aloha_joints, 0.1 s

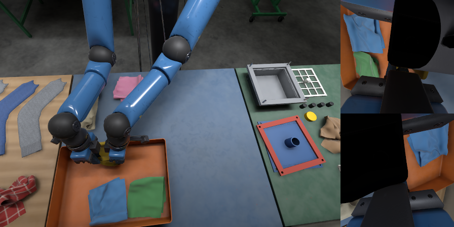R joints 5 30 79 7 -91 -98, 674 -245 66, 31 9 -95, 95 5 32, 8. L joints -33 49 43 -2 -72 -56, 670 -154 64, 32 -16 -93, -95 -4 -32, 11. Torso joints 642. Base. Camera 738 10 704, -39 5 -92, 0 100 6
[-0.573, 0.861, 0.751, -0.041, -1.250, -0.979, 0.11, 0.092, 0.525, 1.371, 0.114, -1.585, -1.704, 0.08, 0.642, 0.000, 0.000, 0.000]

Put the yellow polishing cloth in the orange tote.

[-0.565, 0.885, 0.662, -0.055, -1.153, -0.982, 0.06, 0.086, 0.528, 1.324, 0.111, -1.506, -1.708, 0.05, 0.642, 0.000, 0.000, 0.000]
